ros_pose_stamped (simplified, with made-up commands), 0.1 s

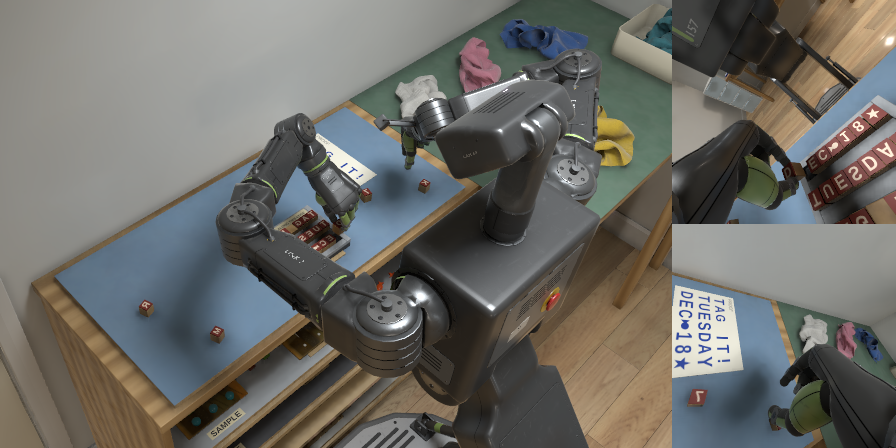R 429 -305 109, 0 0 -100, 77 -64 0, 16, tips 15 25 125, 15 69 125, 6 43 74, -10 40 66, -21 39 59. L 403 -70 81, -1 -24 -97, 100 1 -1, 7, tips 16 -30 124, 16 -60 125, 7 -45 63, -11 -43 56, -22 -42 51. Base. Camera -299 726 1203, 46 -51 -73, -70 -71 6
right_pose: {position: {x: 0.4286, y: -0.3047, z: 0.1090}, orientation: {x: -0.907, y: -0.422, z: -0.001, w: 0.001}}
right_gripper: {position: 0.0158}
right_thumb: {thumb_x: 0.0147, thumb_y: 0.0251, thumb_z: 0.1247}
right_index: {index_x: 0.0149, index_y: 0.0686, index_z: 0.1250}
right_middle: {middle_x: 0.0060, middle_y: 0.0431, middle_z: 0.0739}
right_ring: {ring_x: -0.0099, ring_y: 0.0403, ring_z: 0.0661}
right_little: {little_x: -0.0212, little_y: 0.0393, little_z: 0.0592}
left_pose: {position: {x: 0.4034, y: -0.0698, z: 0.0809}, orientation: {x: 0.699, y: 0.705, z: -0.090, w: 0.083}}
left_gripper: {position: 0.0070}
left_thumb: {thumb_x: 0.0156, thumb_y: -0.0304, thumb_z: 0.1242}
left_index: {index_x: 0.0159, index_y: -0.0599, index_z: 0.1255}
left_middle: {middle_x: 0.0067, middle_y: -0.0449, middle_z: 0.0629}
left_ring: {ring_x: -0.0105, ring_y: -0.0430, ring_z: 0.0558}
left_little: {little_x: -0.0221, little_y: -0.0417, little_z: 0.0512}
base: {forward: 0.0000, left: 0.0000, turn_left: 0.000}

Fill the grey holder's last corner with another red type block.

right_pose: {position: {x: 0.4286, y: -0.3027, z: 0.1086}, orientation: {x: -0.907, y: -0.422, z: -0.001, w: 0.001}}
right_gripper: {position: 0.0160}
right_thumb: {thumb_x: 0.0148, thumb_y: 0.0251, thumb_z: 0.1248}
right_index: {index_x: 0.0151, index_y: 0.0674, index_z: 0.1248}
right_middle: {middle_x: 0.0057, middle_y: 0.0436, middle_z: 0.0736}
right_ring: {ring_x: -0.0099, ring_y: 0.0403, ring_z: 0.0656}
right_little: {little_x: -0.0208, little_y: 0.0393, little_z: 0.0593}
left_pose: {position: {x: 0.4035, y: -0.0678, z: 0.0808}, orientation: {x: 0.699, y: 0.705, z: -0.090, w: 0.083}}
left_gripper: {position: 0.0000}
left_thumb: {thumb_x: 0.0165, thumb_y: -0.0447, thumb_z: 0.1201}
left_index: {index_x: 0.0176, index_y: -0.0475, index_z: 0.1213}
left_middle: {middle_x: 0.0066, middle_y: -0.0445, middle_z: 0.0631}
left_ring: {ring_x: -0.0103, ring_y: -0.0424, ring_z: 0.0559}
left_little: {little_x: -0.0217, little_y: -0.0417, little_z: 0.0513}
